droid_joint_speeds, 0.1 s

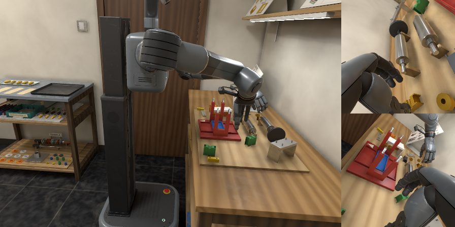R joints 44 99 -52 133 115 -44 -40, 438 -213 923, 1 1 -100, 26 97 1, 71, tips 17 3 124, 28 90 125, 6 90 125, -17 90 121. L joints 29 45 -26 92 75 -54 -59, 659 206 838, 40 -2 -92, -25 96 -13, 43, tips 17 -17 124, 26 -76 125, 6 -77 124, -15 -77 121. Torso joints 624. Base. Camera 200 -1069 1283, -4 93 -37, 100 6 4

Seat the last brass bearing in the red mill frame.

[0.00, 0.00, 0.00, 0.00, 0.00, 0.00, 0.00, 0.26, 0.000, 0.000, 0.000, 0.000, 0.000, 0.000, 0.000, 0.000, 0.000, 0.000, 0.000, 0.000, 0.12, -0.04, -0.04, -0.16, 0.10, -0.14, -0.04, 0.55, 0.000, 0.000, 0.000, 0.000, 0.000, 0.000, 0.000, 0.000, 0.000, 0.000, 0.000, 0.000, 0.000, 0.000, 0.000, 0.00]
